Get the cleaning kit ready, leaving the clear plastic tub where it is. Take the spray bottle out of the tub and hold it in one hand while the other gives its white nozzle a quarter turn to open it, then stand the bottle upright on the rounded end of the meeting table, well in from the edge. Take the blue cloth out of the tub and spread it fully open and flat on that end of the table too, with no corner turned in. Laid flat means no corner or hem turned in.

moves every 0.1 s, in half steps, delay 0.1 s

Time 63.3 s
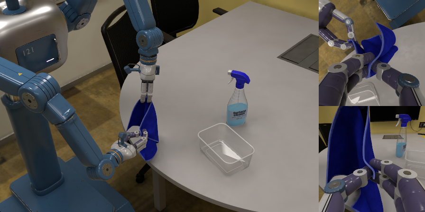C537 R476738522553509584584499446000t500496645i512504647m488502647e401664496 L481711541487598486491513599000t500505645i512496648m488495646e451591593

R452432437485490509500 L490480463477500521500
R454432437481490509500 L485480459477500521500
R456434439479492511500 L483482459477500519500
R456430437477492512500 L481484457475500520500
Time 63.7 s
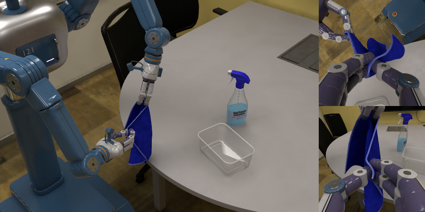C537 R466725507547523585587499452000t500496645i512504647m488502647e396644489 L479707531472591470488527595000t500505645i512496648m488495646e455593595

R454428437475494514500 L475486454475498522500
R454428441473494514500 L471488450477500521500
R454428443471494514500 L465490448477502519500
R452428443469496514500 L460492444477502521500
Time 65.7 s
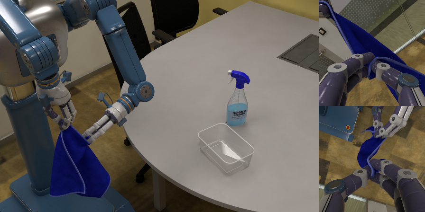C537 R428674463503600507594499466000t500496645i512504647m488502647e366586515 L439701476430525433461566564000t500504645i512496648m488495647e443618551

hold
hold
hold
hold
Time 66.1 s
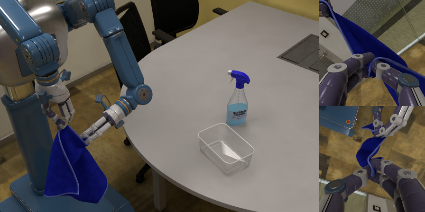C537 R427674462501600503594500467000t500496645i512504647m488502647e366586517 L437701475430522432460567563000t500504645i512496648m488495647e442619550

Lt500469478i500528483m500525485
Lt500482488i500515491m500513492
Lt500507498i500492498m500492499
Lt500523500i500478499m500479500
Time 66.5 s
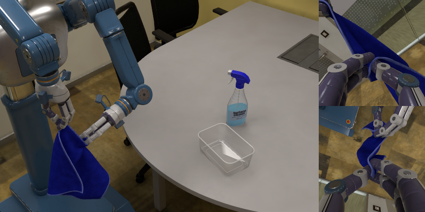C537 R427674462501600503594500467000t500496645i512504647m488502647e366586517 L437701475430522432460567563000t500504645i512496648m488495647e442619550

Lt500527501i500475499m500477500
Lt500525501m500480499
Lt500516500i500492500m500486499
Lt500504500m500491499
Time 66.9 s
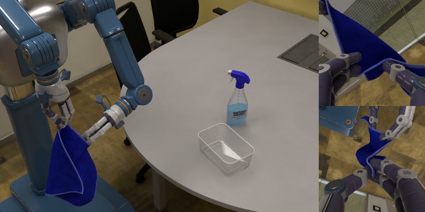C537 R427673462501600503594500467000t500496645i512504647m488502647e366586517 L437701475430523432460566564039t500529645i512473646m488473646e442620550

Lt500497500i500502500m500499500
Lt500482496i500511497m500514498
Lt500471491i500521494m500525495
Lt500468487i500524492m500528492
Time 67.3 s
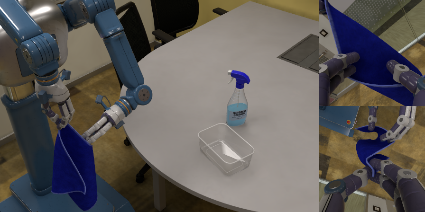C537 R427673462501600503594500467000t500496645i512504647m488502647e366586517 L437701475430523432460566564040t500529644i512474646m488469645e442620550

L496498504t500510504i500491503m500494503
L503500512504498504500m500485505
L511506519507496510500
L522510531509494513500
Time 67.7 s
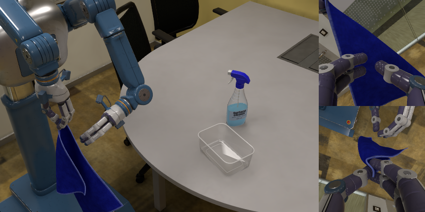C537 R426673462501600503594500467000t500496645i512504647m488502647e366586517 L438702476430523432459564564023t500520643i512480645m488479645e443619551

L532516538513492517500
L535522544517490521500
L533530542517490521500
L525542539518490523500
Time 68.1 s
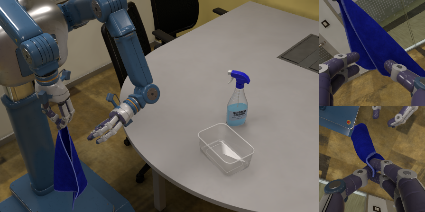C537 R427673463501600503594500467000t500496645i512504647m488502647e366586517 L445706483432521430447552567039t500529646i512472647m488472646e452622556

L518556535518490523500
L510570529519490523500
L504578524519490523500
L497582522518490523500
